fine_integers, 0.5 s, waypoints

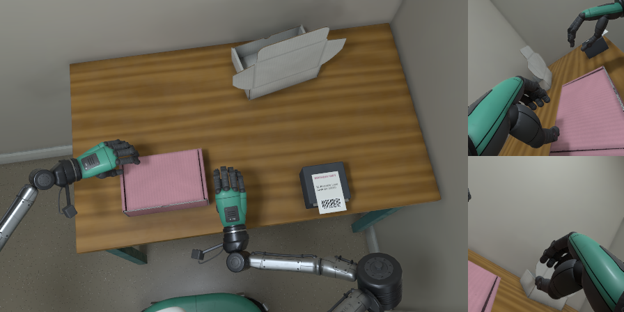R 499 -146 965, 86 5 -51, 51 3 86, 23, tips 15 28 124, 21 66 125, 4 66 125, -13 67 122, -27 69 109. L 562 101 950, 17 -45 -88, -31 82 -48, 45, tips 15 -17 124, 21 -76 125, 4 -77 125, -12 -78 122, -28 -79 109. Base. Camera 179 -152 2111, 31 -3 -95, -10 -99 0
49853,-14563,96495,15549,16484,9377,2340,1483,2774,12422,2128,6600,12531,414,6628,12507,-1260,6688,12175,-2708,6890,10937,56241,10070,94967,-5330,29160,-7451,4491,1503,-1670,12413,2101,-7643,12510,401,-7679,12516,-1240,-7761,12184,-2791,-7937,10931,0,0,0

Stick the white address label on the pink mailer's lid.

42258,-31680,94307,15567,16470,9363,2377,1481,2747,12484,2124,6591,12474,417,6640,12505,-1257,6698,12172,-2704,6906,10934,56250,10086,95064,-5321,29148,-7441,4490,1503,-1668,12409,2100,-7726,12541,398,-7659,12492,-1244,-7677,12181,-2799,-7931,10934,4,-9,0
